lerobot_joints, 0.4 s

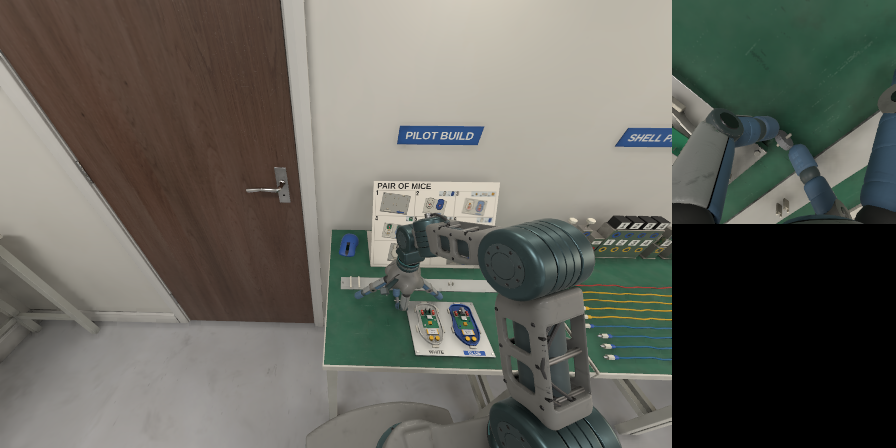R joints 89 -98 28 105 0 47 18, 448 -106 20, 0 0 -100, 99 -16 0, 21, tips 0 -20 158, 124 0 138, 0 20 158, -124 0 138. Torso joints 526. Base. Camera 24 151 708, 76 -11 -64, -15 -99 0
{"j1.pos": 89.2, "j2.pos": -97.9, "j3.pos": 28.2, "j4.pos": 105.0, "j5.pos": -0.2, "j6.pos": 46.6, "j7.pos": 17.8, "grip.pos": 13, "thumb_x.pos": 0.0, "thumb_y.pos": -19.9, "thumb_z.pos": 158.0, "index_x.pos": 123.9, "index_y.pos": 0.0, "index_z.pos": 138.3, "middle_x.pos": 0.0, "middle_y.pos": 20.3, "middle_z.pos": 158.0, "ring_x.pos": -124.1, "ring_y.pos": 0.0, "ring_z.pos": 138.1, "t1.pos": 525.8, "forward.pos": 0.0, "left.pos": 0.0, "turn_left.pos": 0.0}

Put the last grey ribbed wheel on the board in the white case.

{"j1.pos": 89.2, "j2.pos": -97.9, "j3.pos": 28.2, "j4.pos": 105.0, "j5.pos": -0.2, "j6.pos": 46.6, "j7.pos": 17.8, "grip.pos": 1, "thumb_x.pos": 0.0, "thumb_y.pos": -15.6, "thumb_z.pos": 157.1, "index_x.pos": 122.9, "index_y.pos": 0.0, "index_z.pos": 138.3, "middle_x.pos": 0.0, "middle_y.pos": 14.3, "middle_z.pos": 156.2, "ring_x.pos": -123.9, "ring_y.pos": 0.0, "ring_z.pos": 138.6, "t1.pos": 525.8, "forward.pos": 0.1, "left.pos": 0.0, "turn_left.pos": 0.0}
